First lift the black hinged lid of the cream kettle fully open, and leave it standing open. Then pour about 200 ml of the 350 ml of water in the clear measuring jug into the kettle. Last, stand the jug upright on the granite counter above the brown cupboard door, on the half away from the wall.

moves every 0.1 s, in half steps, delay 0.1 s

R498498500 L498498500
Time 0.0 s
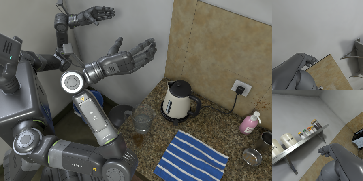C553 R495617382550499586582470452096t515488623i521606624m504606625r487607622l472604602e482681307 L459661479584489446446504416096t515512623i521394624m504394625r487393622l472396602e384743490

Rm500498500
Ri498500500m500481499r500489501l500498501
Ri496500500m500456485r500458494l502476507
Ri495500500m502446462r502437467l506446496
Rm502460457r503451448l507440468
Ri498500500m502484470l505463455
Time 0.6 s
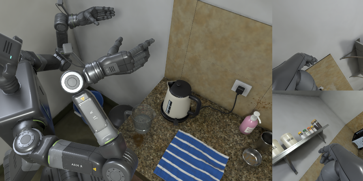C553 R495617382550499586583471452080t515488623i517606624m504560608r488561612l474575609e482681308 L459661479584489446446504416096t515512623i521394624m504394625r487393622l472396602e384743490

Rl501490466
Rm500499494l500500486
Rm500500496r500500498l500502495
Rr500501496l500501497 Lt500501499i500498499
Lt500508497i500491496m500495498r500498499
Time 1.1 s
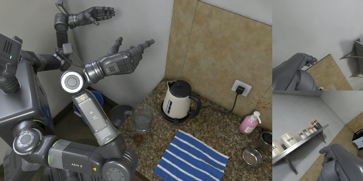C553 R495617382550499586583471452072t515488623i515605624m506543576r490539570l479538562e482681308 L459661479584489446446504416096t515512623i521394624m504394625r487393622l472396602e384743490

Rr500500498 Lt499515492i500484491m500490494r500492495l499495497
Rr500500499 Lt501520487i500479485m500482487r500485490l499489492
Lt501516487i500484488m500482486r500483488l498483485
Lt500510491i500490490l499487488
Lm500493495r500492494
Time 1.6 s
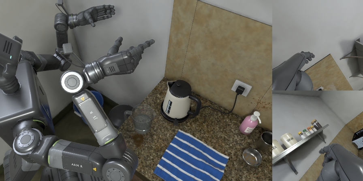C553 R495617382550499586583471452072t515488623i515606624m506544575r490540566l478539560e482681308 L459661479584489446446504416096t516531612i521375612m504376613r487379612l471385594e384743490

Lt499501498i500498497r500494495l499496495
Lt500500499l499497496
R500500498498500500500t500506502i500495502 L503500496r500498498
R502504500496498497500t500511502i500489502 L505506495
R507514505491496494500t500511501i500489501 L516518490502500502500
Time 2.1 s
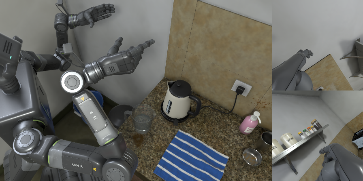C553 R495617382550500586582470452070t515489623i515604624m506544575r490540566l478539560e482681307 L459661479584489446446504416096t515536606i521371607m504369608r487369604l470377586e384743489

R512524512481494491500t500511500i500488500 L529534484501500504500
R519536519471492489500t500509499i500490499 L542548476501502504500
R524544526464488486500t500510500i500489500 L553560472503502507500
R528550529458486483500t500511500i500488500 L560570469505500507500
R530552531458488481500t500511500i500495500e487516468 L562574469503500507500
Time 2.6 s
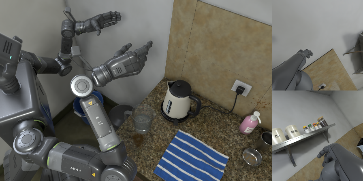C553 R499625387545513588582455465043t515507624i515585625m506544575r490540566l478539560e481686302 L468671475583493445445504416096t515536606i521371607m504369608r487369604l470377586e384749483

R528552531458488481500t500503500i500495500 L560572469503502507500
R525552532458486483500t500502500 L560572469503502509500
R525552532458486483500t500502500 L560572469503500509500
R525552534458486481500t500503500i500496500m500500499l501500499 L562572469503500509500
R525552534458488481500t501513498i501486498m500500497r500500497l501500498 L562572469505502507500
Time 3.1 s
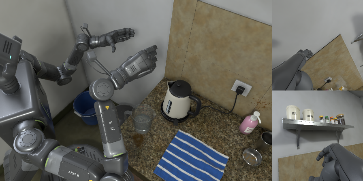C553 R507641395539540583575434496029t515516625i516576625m506544575r490540566l478539560e479689296 L485691466583500444444503417096t515536606i521371607m504369608r487369604l470377586e385757471

R525552534458488483500t500504499i500496499m500500499r500500499l501500500 L559572471505502507500
R525550536456486483500t499498500i499505500m500500501r500500501l500500501 L559572471503500509500
R525550536456486481500t499494501l500500501 L559570471503500509500e514508476
R525552534458488481500 L560572469503500507500e513500496
R525552534458488481500 L560572469503502507500e514496500
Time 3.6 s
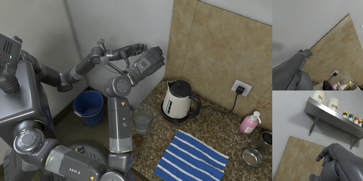C553 R514656404538563567562429532025t515519624i515574625m506544574r490540566l479539560e479688298 L501711458582508444443502418096t515536606i521371607m504369608r487369604l470377586e388760462

R523552536458488483500 L559572471503502507500e520492501
R522552538458486483500 L560570469503500507500e524488504
R523554536456486481500 L557570471503500509500e529488496
R523552536458488481500 L555562470503500507500e534492479
R521552536458488481500 L552556468503500505500
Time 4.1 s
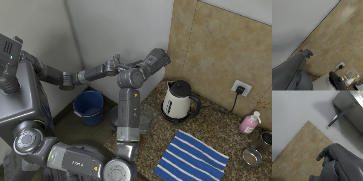C553 R522671412543579544545439565027t515518625i515576625m506544574r490540566l479539560e482685306 L518731450581515443442500418096t515536606i521371607m504369608r487369604l470377586e394758462

R523554536458486483500 L548550467
R523554536458486481500 L545544469500500502500
R523556536458488481500e507480548 L545540469
R523554536456488481500e506482554 L539534470
R523552536458488481500e503488557 L532528475
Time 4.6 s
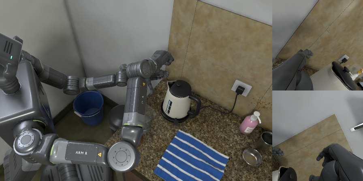C553 R529687421553583518528463588027t515518625i515576625m506544574r490540566l479539560e485681318 L532745441580517443442500419096t515536606i521371607m504369608r487369604l470377586e403756452

R521558536458488483500 L521520483
R523556534462488484500 L511508492
R524558526468490487500 L502504498e506496501
R527560519478492488500
R531562509487496492500
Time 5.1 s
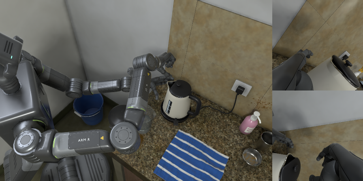C553 R536702429564577495515494599027t515518625i515576625m506544574r490540566l479539560e485680332 L537750437580517443442500419096t515536606i521371607m504369608r487369604l470377586e407755447

R534564501494498497500
R531558495
R525548496
R516532499
R508518499
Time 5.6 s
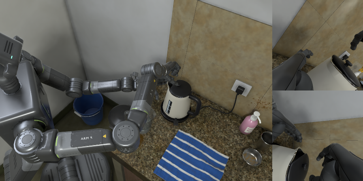C553 R545718429566574492513500599027t515518625i515576625m506544574r490540566l479539560e486687336 L537750437580517443442500419096t515536606i521371607m504369608r487369604l470377586e407755448

R502506500
hold
R498498500
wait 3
R496496499 L498496500
R494494499 L496494499
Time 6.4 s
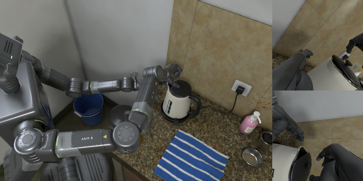C553 R547721429566574492512499599027t515518625i515576625m506544574r490540566l479539560e486689336 L537750437580517443442500419096t515536606i521371607m504369608r487369604l470377586e407755448

hold
hold
R498498500498500500500
hold
Rt500504500i500497500
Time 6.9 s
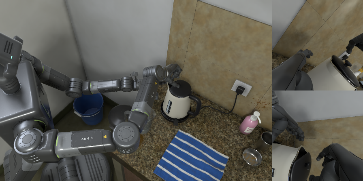C553 R546720429566574492512500599027t515518625i515576625m506544574r490540566l479539560e486689336 L537749437580517443442500419096t515536606i521371607m504369608r487369604l470377586e407755448

R498498502t500507499i500496500r500500499 L500498498
R498502502t501517497i501485498m500500498r500500497l500500498 L505498495
R500508502t500502500i500499500m500499500r499500500l500500499 L516500490e517488497
R504514501t500495501i500502501m500500501r500500501l500500501 L523502485e525482496
R504514501l500500501 L529504480e530478493
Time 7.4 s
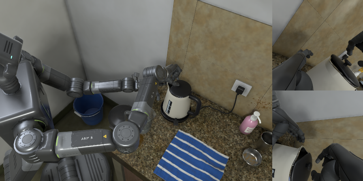C553 R547722429566574491513500599013t515528624i516569625m506543573r490540565l479539559e486689337 L539750436580517443442500419096t515536606i521371607m504369608r487369604l470377586e408754447

R504514501 L532504479e532476487
R502514502t500499500 L532504479e535476483
R502514502 L530504478e533474481
R502514502 L527504480e532472479
R504514501 L525502484e529474480
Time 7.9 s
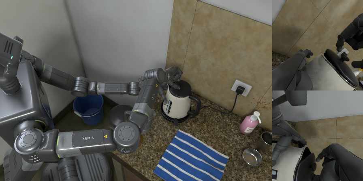C553 R548726430566574491513500599021t515522624i515572626m506544574r490540566l479539560e485691337 L548752430580517443442500419096t515536606i521371607m504369608r487369604l470377586e417748444

R502510500 L516502488e520482487
R500504500 L507500495
R498498502 L500498498
hold
hold
Rt500501500i500498500 Li500500501m500501501r500501501l501500500
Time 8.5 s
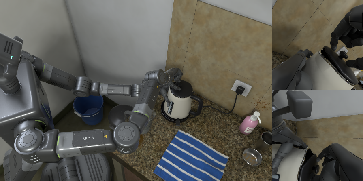C553 R549728430566574492513500599021t515522624i515572626m506544574r490540566l479539560e485693338 L552752428580517443442500419096t515537606i521371607m504369608r487369604l470377586e421744441

Rt500505500i500494500 Li500505505m500506505r500505505l502505506
Ri500494500
Rt500505500i500493500 Li500506505m500506504r500506505l501505505
Rt500504500i500493500 Li500506504m500505504r500506505l501504504
Rt500504500i500493500 Li500506504m500505504r500506504l500504504
Rt500499500i501493500 Li500505504m500505504r500506504l500504504
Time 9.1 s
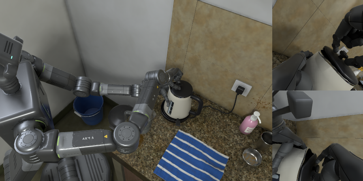C553 R549728430566574492513500599011t515527624i516563626m506544574r490540566l479539560e485693338 L552752428580517443442500419096t515537606i521378613m504377614r487376611l472383593e421744441

Ri501493500 Li500504503m500505503r500506504l500505504
Ri501492500 Li500505503m500505503r500505503l500505504
Rt500509498i501492497m500500499 Li500506503m500505503r500501500l500504503
Rt501517496i502485493m500500497r500500497l501500497 Li500505503m500499500r500499499l500504503
Rt501518495i502485493 Lt499495504i500501501m500501500r500501500l500501501
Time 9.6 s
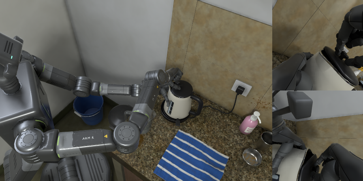C553 R549728430566574492512500599008t515527624i516555627m506544574r490540566l479539560e485693338 L552752429580517443442500418096t516537606i521385618m504384620r487383615l472390599e421744441

Rt501517495m500500497r500500497 Li500501500r501500500
Rt502515496m500500497r500500497l501500497 Lt499494505i500502501m500503501
Ri503486494m500500497r500500497 Lt499496503i500503501l500502501
Rm500500497r500500497l500500498 Lr499500500
Rm500500497r500500497l500500498
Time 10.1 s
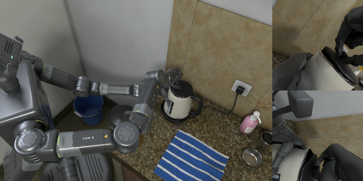C553 R549729430566574491513500599002t515532624i517553625m506544569r491540561l479539555e485693338 L552752428580517443442500418096t516534608i521385619m504384620r488383615l472391599e421744441

Rt500515495m500500497 Lt499498501
Rt499508498i500493497m500500499r500500499
Rt499500500i499500500m500500502r500500502l500500501
Rt500499500i500501500r500500502
Rt500498500i500502500
Rt500498500i500502500
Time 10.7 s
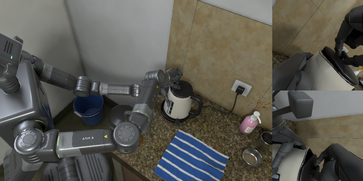C553 R549728430566574492513500599004t516530624i518554625m506544568r491540560l479539554e485693338 L552752428580517443442500419096t516535608i521385619m504384620r487383615l472391599e421744441

Rt500497500i500504500
Rt499495500i498510500m500500503r500500502l500500502
Rt499495500m500500504l500500504
Rt498497500m500500502 Lt499498501m500503501
Rt499501500i499502500m500500502r499500502
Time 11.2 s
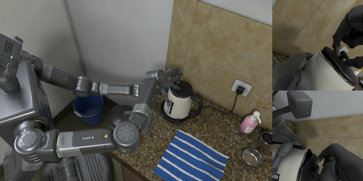C553 R549728430566574492512500599014t516524624i517563625m506544571r491540562l479539556e485693338 L551752428580517443442500419096t516535608i521385619m504384620r487383615l472391599e421744441

Rt500503500m500500502l500500502
R498498500t500504500i499500500r500500502
R500498498t500503500r500500502
R502498498m500500501
Rt500502500
R500498500t500502500r500501501
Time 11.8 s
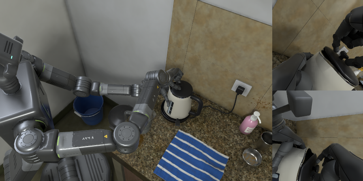C553 R550728429566574491513500599013t515527624i515566625m506544574r490540565l478539559e485693338 L551752428580517443442500419096t516536607i521385619m504384620r487383615l472391599e421744441

hold
Rt499502500
R498498500t499502500
hold
Rt499503499
Rt500502499i500496500
Rt500501499
Rt500501500i500495500
Rt499500500i501495500
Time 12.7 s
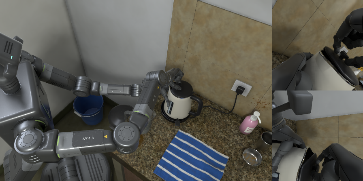C553 R550728429566574491513500599010t515528624i515563625m506544574r490540566l478539559e485693338 L552752428580517443442500419096t515536607i521385619m504384620r487383615l472391599e421744441

Ri501495500
Ri501495500
Rt500502500i500499500
Rt501513497i501490496m500500498r500500498l501500499
Rt501519495i502485494m500500497r500500497l501500497
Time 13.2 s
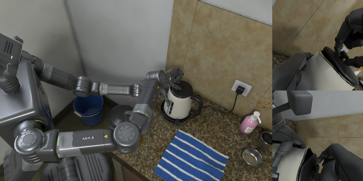C553 R550728429566574492512500599009t515527625i516558626m506544574r490540566l478539559e485693338 L552752428580517443442500419096t515536607i521386619m504384620r487383615l472391599e421744441

Rm500500497r500500497
Rt503519494i503486494m500500497r500500497l501500497
Rm500500497r500500497
Rt503522493i503483493m500500497r500500497l500500498
Rt503525491i503479490m500500497r500500497l500500498
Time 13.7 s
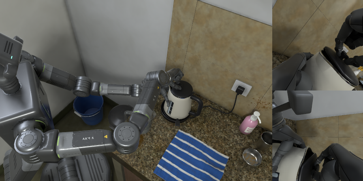C553 R550728429567574491513500599004t516530624i518555625m506544569r490540561l479539555e485693338 L552752428580517443442500419096t515536607i521386619m504384620r487383615l472391599e421744441

Rt502529488i503475487m500500497l500500498
Rt503533486i504472485m500500497r500501497l500501498
R498494502502498502500t505534485i506471484m500500497l500501498 L498498500
R498490500505498505500t504526490i504478489m500500497 L498500500
R498488500507498507500t503521493i503483493r499501498l500501499 L498502500e504494501
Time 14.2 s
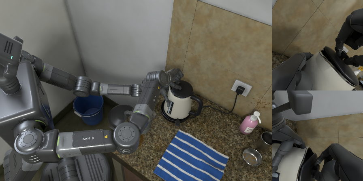C553 R550729429566575493512500599004t514531624i516555625m506544564r490541557l479540552e485693338 L552753428580517443442500419096t516536607i521386619m504384620r487383615l472391599e421744441

R500486500509496507500t504524491i504480490m500501498l500501499 L498506500e504494503
R500488500509496507500t504528489i504476488m500501499r500501499l500501499
R498488500507496507500t503531487i504473486r500502499 L498508500500500500500
R500488500507496507500t505534485i506471484
R500490500507498505500 L498508500i498503501
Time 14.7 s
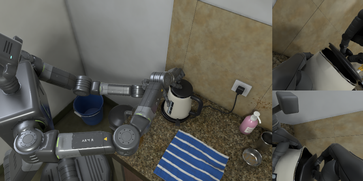C553 R551726429561579500509493599004t515531624i516555625m506545562r490543555l478542551e485693336 L552753428580517443442500419096t517536607i522385619m505384620r487383615l472391599e421743442

R500494500505498505500t505535484i506469483
R498496502
hold
hold
R498496502504500503500t505532486i506472485
R500492500507498505500t504528489i504476488
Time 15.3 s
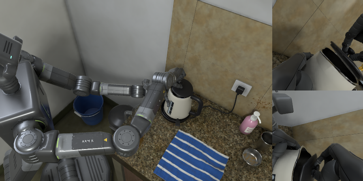C553 R551725428559581503509490599004t515531624i517554625m507545562r490543555l478542551e486693335 L552753428580517443442501419096t517536607i521385619m505384620r487383615l472391599e421743441

R505486495515496510500t504525491i504479490e500502488
R509482491522494516500t504523492i504481492e501506484
R512478488527492519500t504521493i503482492
R514478488529492519500t504520494i503483493 Lt497497502i499504502m499504501l500501501
R516478486531494519500t504519494i503483493
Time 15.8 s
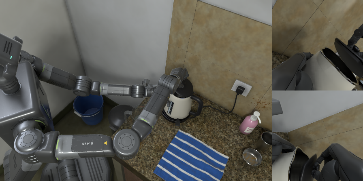C553 R552722427550585517507477597004t514531624i516555625m507545562r490543555l478542551e486694332 L552753428580517443442501419096t517536607i521385619m505384620r487383615l472391599e421744442

R519480485531494519500t504518495i503484494 Lt496496502i499506502m499505501
R519482483531496519500
R519486485531498519500t504517495 Lt497495503i499506502m499505502r500501500l500502501
R519490485531498519500
R521492483532498517500t504516495i502484493 Lt497493505i499507503m499506502
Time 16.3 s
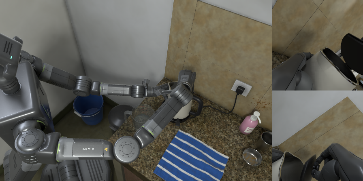C553 R557717423534584541509453588003t515532624i517556626m507545562r490543555l478542551e485701331 L552753428580518443442501419096t516536607i521386619m505385620r487383615l472391599e421744442

R521494483532500517500t504515495
R519496485530502517500 Lt497492505i499508503
R516500486528502517500i502485494
R516500486526502516500 Lt497491506i499510504m499507502
R516502488526502516500
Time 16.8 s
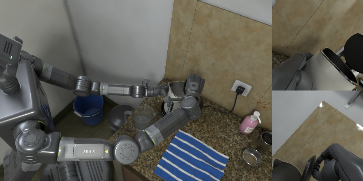C553 R562714419522575563518434573003t514533624i516556626m507545562r490543555l478542551e484706333 L552753428580517443442501419096t516535608i522386619m505385621r487383615l472392599e421744441

R514504490522504514500 Lt497490506i499511504m499508502
R509504493517504511500
R505502497509502507500 Lt498489506i499513504m499509502l500502501
hold
R497502504502500500500 Lt497488506i499516505m498512503l500502502
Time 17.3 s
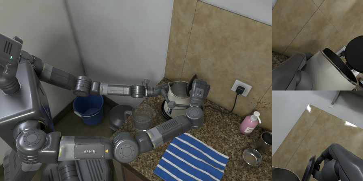C553 R565714417516566574527425560002t514533624i516556626m507545562r490543555l478542551e483707336 L552753429580517443442501418096t517532611i522387620m505385621r487383615l472392600e421744441

Lt496489505i498519506m499515504r500501501l500503502
Lt496490505i498521507m499516505
Lt496489504m499517504l500504502
L498498500500500500500t495488504i499522506r500502501l500502501
hold
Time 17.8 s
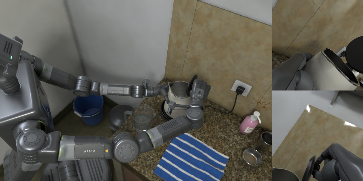C553 R566714417516565574527425560002t514533624i516556626m507545562r490543555l478542551e483708336 L552753429581517443442501418096t518524617i522388621m505388623r487384616l473395601e421744441

Lt494487504i499523505r500502501
Lt494485505i499524506m499517503r500502501l501502501
Rt506514496 L498498502500500500500
R495502503 Lt495483505i499525505r500502501
hold
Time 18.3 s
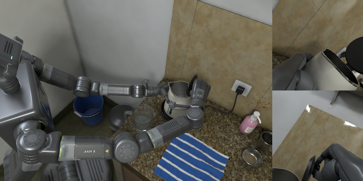C553 R566714417516565574528425560002t515533624i516556626m507545562r490543555l478542551e483708336 L552753429581517444443502418096t517525617i521390622m504389624r487387617l473396602e421744441

hold
L498498502500500500500m500517502r500502501l500502501
hold
Lr501503501l499502501
hold
Lr501504502
Rt503507498i501492497 Lt499490505i500512504m500508502r500502501l500501501
Rt501500500i500499500 Lt499500500i500500501m500500501r499500500l501500500
Rt500499500i500501500 Lt500500499i500499499m500499499r500499499l500499499
Rt500498500i500501500 Lt500501499i500500499m500499499r500498498l500498499
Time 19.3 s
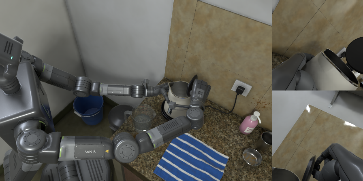C553 R566714417516565574527425560003t514533624i516557626m507545562r490543555l478542551e483708336 L551753430581517444443502418096t517526617i521388622m505388624r488388618l473396602e421745441

Rt501497500i500501499 Lt499502498i500500499m500498498r500497498l500497498
Rt501496500i500502499 L498498500t498502498i500499498m500498498r500496498l500497498
Rt501489501i499512499m500499504r500498504l500499503 Lt499506495i500492493m500490493r500491494l499489492
Rt502482501i499519499r500499503 Lt494508491i500486486m500486489r500486489l499489491
R496496501t502476500i499521500m500499508r500498506l501498506 Lt494508488i500485483m500489490r500488491l498488488
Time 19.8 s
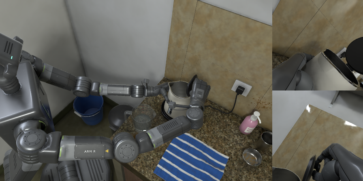C553 R566715417516565574528425560010t514528623i516562625m507545563r490543556l478541551e483708337 L551753429581517444443501418096t519531613i521384619m504383620r487382614l472390598e421745441

Rt501481500i500517500l500499504 Li500490491m500492492r500492494
Rt500485500i500515501m500500506l500500503 Lt496502495i500497499
Rt499486500i500515500m500500504r500500502l500500502
Rt499485499i500515500r500500502 Lt501501497l499496496
Rt500489499i500514498r500500502
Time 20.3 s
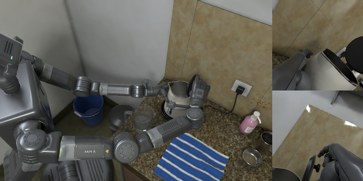C553 R565714417516565574528425560054t515499624i515592626m507544573r490541563l478540557e483708336 L551753429581517444443501418096t512537605i521370607m504370608r487369605l471380589e421744441

Rt501493498r500500502l501500501 Lt502501498l499496495
Rt501498499r500500502 Lt503501498l499497496
Rl501500501 Lt503501498
hold
L498496502t503501499
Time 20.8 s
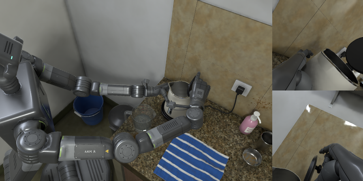C553 R566714417516565574528425560073t515487622i515606624m507544574r490541566l479539559e483708336 L551753429581518444443501418096t514537605i521371607m504370608r487369604l470377586e421744441

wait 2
Lt501500500
L498498498t501500500
L499502494498502500500
R496496499t500500501 L497502495498502502500
R496496497 L489500504t500499501e496500524
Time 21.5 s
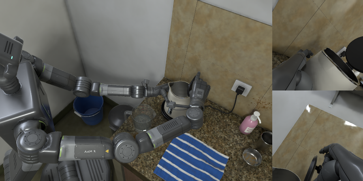C553 R566714417516565574528425560072t515487622i515606624m507544574r490541566l479539559e483708336 L552754429581517443442501418096t516537605i521371607m504370608r487369604l470376585e421745441

R497492491 L477494517e485508546
R499486484 L461490530t499499501e470514564
R498478473 L448490536e458518570
R495474465500500502500 L441488539
R487484451503502509500 L437486541
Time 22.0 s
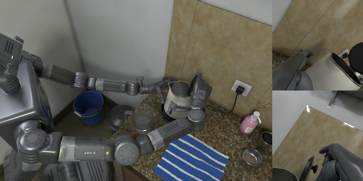C553 R566712413516565574528425560072t515488623i515606624m507544574r490541566l479539559e484707334 L543753435581518444443500418096t515536606i521371607m504370608r487369604l470376585e415747453

R473496441505504517500 L435482542502500502500
R456508432506508525500 L428476543503496507500
R443516428507508533500 L420468542505494509500
R433524425510510538500e458532382 L414462543504492511500
R429524424510510538500 L414460545506492511500
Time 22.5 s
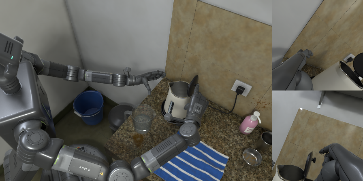C553 R557713396507564577547430554072t515488623i515606624m507544574r490541566l479539559e479716312 L525747446582523447446499416096t515536606i521371607m504370608r487369604l470376585e400750471

R429526424510508540500 L411460549506490511500
R431526426510508540500 L411462549506490513500
R432534432510510540500 L413460549506490513500
R433540447510510538500 L416458547508490513500e448466559
R437554466510510540500 L414460547508490513500e446460558
